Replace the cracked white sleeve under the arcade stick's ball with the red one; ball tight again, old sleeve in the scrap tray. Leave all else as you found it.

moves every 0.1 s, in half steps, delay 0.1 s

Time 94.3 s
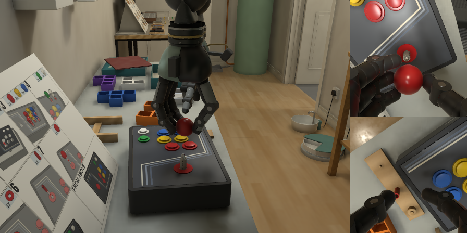C523 R510570445500600501460500408030t500475645i523603629m500523647r477603629e564474492 L505564391500600499590499457029t500524645i523483646m500477647r477484646e520470322

B500500530
B500500544
B500500556
B500500564
B500500568
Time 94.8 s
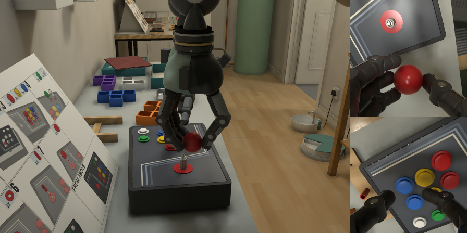C523 R505570424500600501477501403030t500475645i523603629m500523647r477603629e549474479 L509564370500600499597499474029t500524645i523483646m500477647r477484646e536470304

B500500569
B500500568
B500500559
B500500550
B500500535
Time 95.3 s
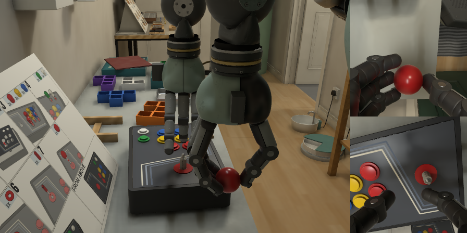C523 R504570395500600501500501400030t500475645i523603629m500523647r477603629e534474459 L521564343500600500600500497029t500524645i523483646m500477647r477484646e562470286

B500500520
hold
hold
hold
hold
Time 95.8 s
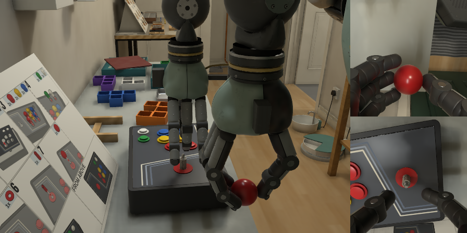C523 R504570391500600500503501400030t500475645i523603629m500523647r477603629e532474456 L523564340501600500600499501029t500524645i523483646m500477647r477484646e566470284

hold
R499524504t500503500m500497500
R495550509t500502500i500499501m500495499r500499501
R496556507t500507498i500496503m500488496r500496503
R500546503t500502500i500499500m500499500r500499500
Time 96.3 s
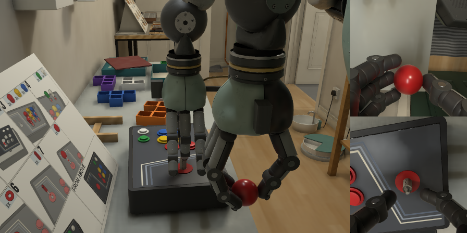C523 R503577392500600501503501400025t500477645i523603629m500520646r477603629e531477456 L523564340500600500600500501029t500524645i523483646m500477647r477484646e566470284

R501524501t500504499i500499500m500495499r500499500
R504506501t500499501i500503498m500504502r500503498
Ri500501499m500503501r500501499
Rt500500501i500501499m500501501r500501499
Rt500504500m500496500
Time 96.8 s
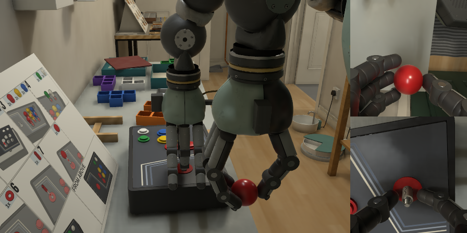C523 R503582392500600501503501400022t500479645i523601631m500518646r477601631e529481456 L523564340500600500600500500029t500524645i523483646m500477647r477484646e566470284

Rt500505500
Rt500505500m500495500
Rt500505500m500496500
Rt500505500m500496500
Rt500501500i500504496m500499500r500504496
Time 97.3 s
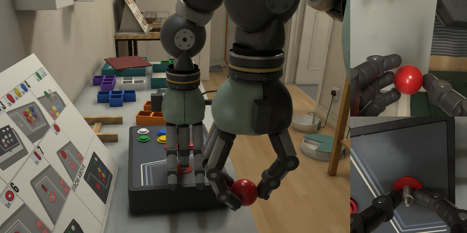C523 R503582392500600501503501400011t500484645i523598633m500513647r477598633e529481456 L523564340501600500600499500029t500524645i523483646m500477647r477484646e566470284

Rt500506498i500503498m500490496r500503498
Rt500511495i500499500m500482491r500499500
Rt500515493i500496503m500477488r500496503
Ri500494505m500479489r500494505
Rt500515493i500494505m500478489r500494505
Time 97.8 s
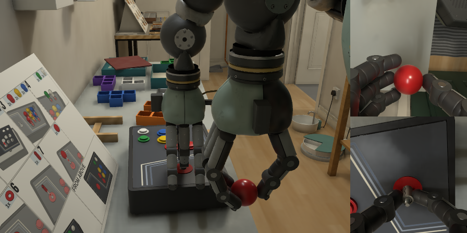C523 R503582392500600501503501400007t500486644i523596634m500510646r477596634e529481456 L523564340501600500600499500029t500524645i523483646m500477647r477484646e566470284

Ri500493505r500493505
hold
hold
R501488501i500496502r500496502
R501478501i500496502r500496502
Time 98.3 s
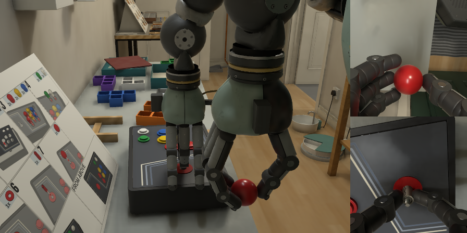C523 R503581392500600501503501400007t500486644i523588640m500510646r477588640e529481456 L523564340501600500600499500029t500524645i523483646m500477647r477484646e566470284

R501470501i500495503r500495503
R503464503i500495503r500495503
R503456503
R502450507500498500500e516468501
R501450528500484500500
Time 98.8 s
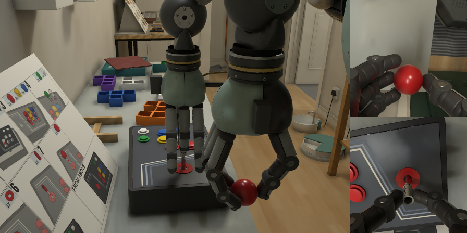C523 R503571392500600500504500400007t500486644i523582644m500510646r477582644e532475457 L523564340501600500600499500029t500524645i523483646m500477647r477484646e566470284

R498454557500470500500
R499472585500464500500
R498490603500464500500
R497500610500464500500e519486584
R497502610500464500500e524486582
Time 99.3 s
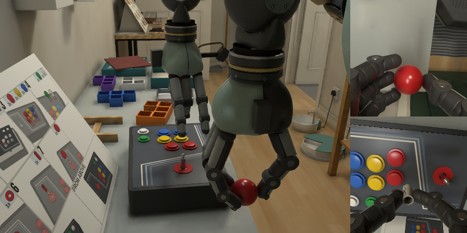C523 R502565412499600500532501405007t500486644i523582644m500510646r477582644e536469472 L523564340501600500600499500029t500524645i523483646m500477647r477484646e566470284

R498502606500464500500e527490576
R499502608500464500500
R498500606500464500500
R496500608501464499500
R496500608500464500500e530516570
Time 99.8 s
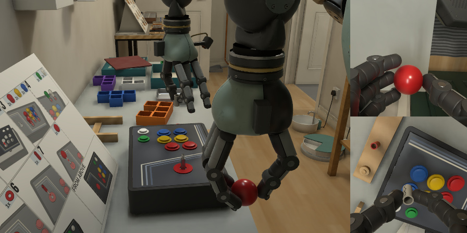C523 R500566444499600500565500424007t500486644i523581644m500510646r477581644e545466498 L523564340501600500600499500029t500524645i523483646m500477647r477484646e566470284

R498502609500464500500e533520573
R498502609501464501500e534516563
R496500605501464501500e532524562
R496502608500462500500
R498502609500462500500
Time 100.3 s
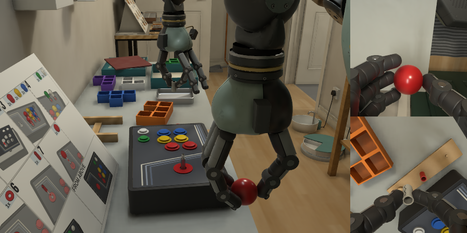C523 R499567473500600499587500450007t500486644i523581644m500510646r477581644e555472518 L523564340501600500600499500029t500524645i523483646m500477647r477484646e566470284

R496500608501464501500
R496500605501464501500
R496502608501462501500
R496502608501462501500e525522532
R496500605501464501500e520520525
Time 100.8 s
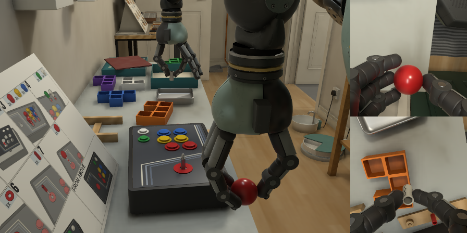C523 R498567502499600499598500483007t500486644i523581644m500510646r477581644e565477529 L523564340500600500600500500029t500524645i523483646m500477647r477484646e566470284

R496502608503464500500
R496504602501464501500
R498508598501462501500e505524515
R500524575501462501500e495528511
R499538544501466501500e492528509
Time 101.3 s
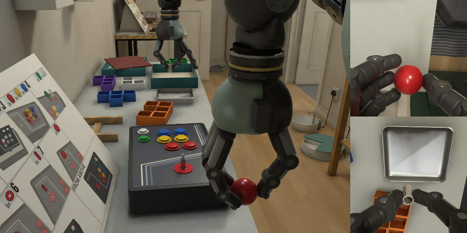C523 R496571529500600499598500517007t500486644i523581644m500510646r477581644e568482534 L523564340500600499600500500029t500524645i523483646m500477647r477484646e566470284

R500526520501480501500e493520504
R501508504501492501500
hold
hold
hold
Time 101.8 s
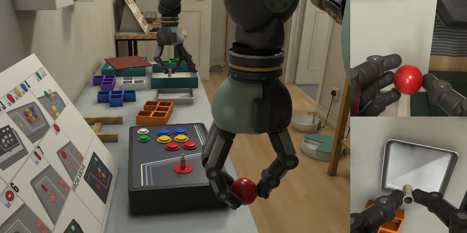C523 R496575532499600499596501527007t500486644i523581644m500510646r477581644e568485535 L523564340500600499600500500029t500524645i523483646m500477647r477484646e566470284

hold
R500498497
R501498496
hold
R503496497
hold
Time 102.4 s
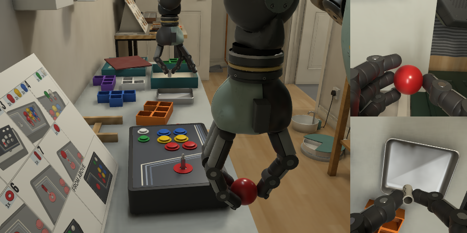C523 R496574531499600499596501527007t500486644i523581644m500510646r477581644e568485535 L523564340501600499600499500029t500524645i523483646m500477647r477484646e566470284

hold
R508520500e497516506
R514542503e500534514
R514558505e497542514
R513560504e500544514
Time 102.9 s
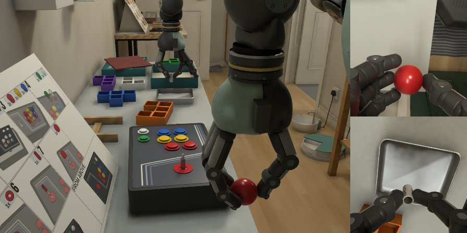C523 R498581532500600499596501527007t500486644i523581644m500510646r477581644e569488536 L523564340501600499600499500029t500524645i523483646m500477647r477484646e566470284

R510556501e495538509
R506546500e494532506
R503534500e494524503
R503526500t500511495m500484493e492520500
R501512499500498500500t500504499m500494498
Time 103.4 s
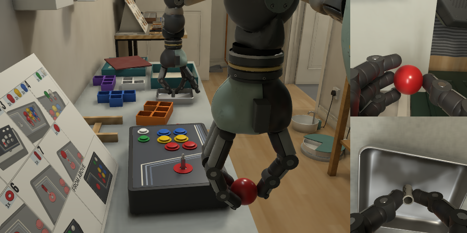C523 R499594532500600500596500527007t500486644i523583643m500510646r477581644e569498539 L523564340501600499600499500029t500524645i523483646m500477647r477484646e566470284

R501504499500496500500t500499500m500501500
hold
Rt500499500
Rt500499500m500500499
Rt500497500m500502500
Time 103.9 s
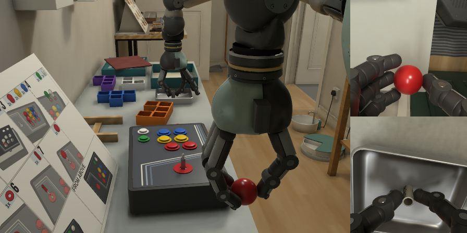C523 R499595532500600500596500528011t500484645i523583643m500513646r477581644e568499539 L523564340501600499600499500029t500524645i523483646m500477647r477484646e566470284

Rt500492500i500504498m500508500r500507496
Rt500490500i500509494m500510501r500512493
Rt500493500i500517488r500515490
Ri500513490r500513490
R503494500t500499500i500510492r500508493
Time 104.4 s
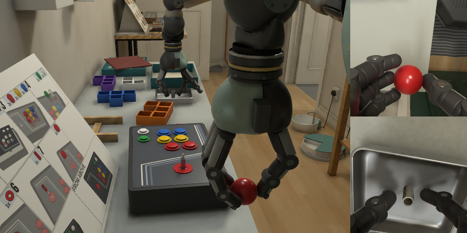C523 R499595532500600500596500528029t500476645i523597634m500522647r477594636e568499539 L523564340501600499600499500029t500524645i523483646m500477647r477484646e566470284

R503474500i500505495r500507494
R501452496i500504497
R502434483
R505430463r500505495
R506452433r500504496
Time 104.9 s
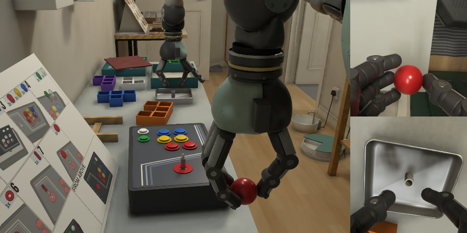C523 R499583529499600499596501528030t500475645i523603629m500523647r477598633e570495539 L523564340501600499600499500029t500524645i523483646m500477647r477484646e566470284

R505480405r500503498
R508496394
R506500392r500504496e467484477
R506500392r500503497e461482471
R506500392e458486468
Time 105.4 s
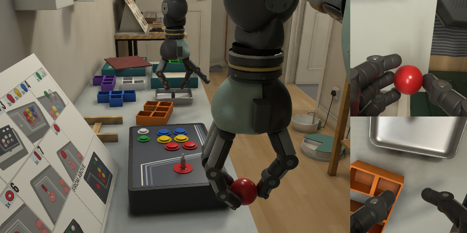C523 R500580501499600500596500528030t500475645i523602629m500523647r477601630e563491534 L523564340501600499600499500029t500524645i523483646m500477647r477484646e566469284

R509500392e454490464
R508500394e451490459 Lt500494498m500507499
R506500392e448490453
R506502395e450492452
R507502401e451492447
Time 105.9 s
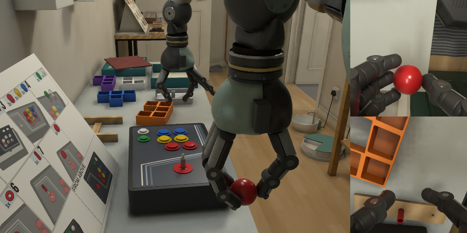C523 R502581472499600500596501528030t500475645i523602629m500523647r477602629e551488523 L523564340501600499600499500029t500523645i523483646m500476648r477484646e566470284

R505504414499500499500
R506512433
R503520456
R504514482
R503504497
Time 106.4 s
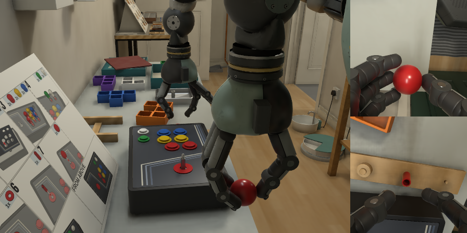C523 R502584456500600500596500528030t500475645i523602629m500523647r477602629e542489513 L523564340501600499600499500029t500523645i523483646m500476648r477484646e566470284

hold
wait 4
R501498501
hold
hold
R500516506t500503500m500497500
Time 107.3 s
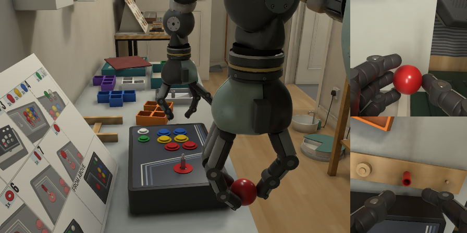C523 R502584457500600500596500528030t500475645i523602629m500523647r477602629e542489513 L523564340501600499600499500029t500523645i523483646m500476648r477484646e566470284

R497534509m500496499
R499538507t500508498i500498502m500488496r500496503
R500530503t500502500i500500499m500499500r500501500
R501518501t500504499i500499500m500495499r500500501 Lt500495499m500509497
Rt500499501i500502498m500504502r500502498
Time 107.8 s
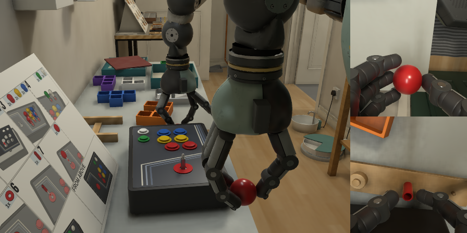C523 R502592458500600500596500528017t500480644i523601630m500515645r477600631e541493514 L523564340501600499600499500029t500523645i523483646m500476648r477484646e566470284

hold
Rt500500501i500504496m500501501
Rt500504500i500503497m500496500
Rm500496500
Rt500505500m500496500
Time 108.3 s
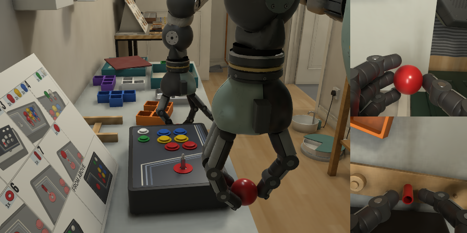C523 R502593458500600500596500528017t500481645i523599632m500516646r477598633e541493514 L523564340500600499600500500029t500524645i523483646m500477648r477484646e566470284

Rt500504500m500496500
Rt500504500m500496500
Rt500502499m500497499r500504496
Rt500507497i500501499m500488495r500502498
Rt500513494i500498502m500480490r500499501
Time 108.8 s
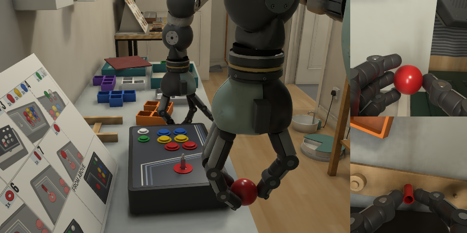C523 R502593458500600500596500528010t500485645i523599632m500513646r477598633e541493514 L523564340501600499600499500029t500524645i523483646m500477648r477484646e566470284

Rt500514494i500495504m500478489r500496503
Rt500515494i500494505r500495504
Ri500494504r500495504
Rt500514494i500495503r500494504
Ri500497502r500496503
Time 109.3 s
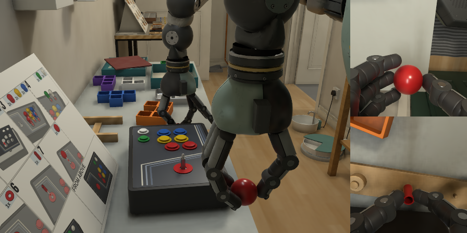C523 R502593458500600500596500528007t500487644i523589640m500511646r477591638e541493514 L523564340501600499600499500029t500524645i523483646m500477648r477484646e566470284

hold
Ri500502498r500497501
R503490500r500499500
R503480500
R501472501r500495502
